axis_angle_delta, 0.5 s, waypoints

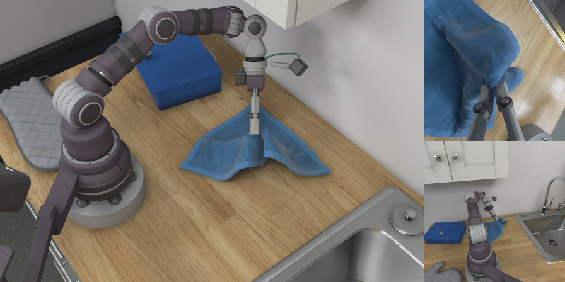R 288 120 115, 8 -50 -86, 13 -85 51, 4. Camera 352 -636 902, -13 66 -74, 99 16 -3

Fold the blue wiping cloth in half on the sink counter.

position: -0.7 4.6 -4.5; rotation: 0.99 0.13 0.00 9.9; gripper: 0.6
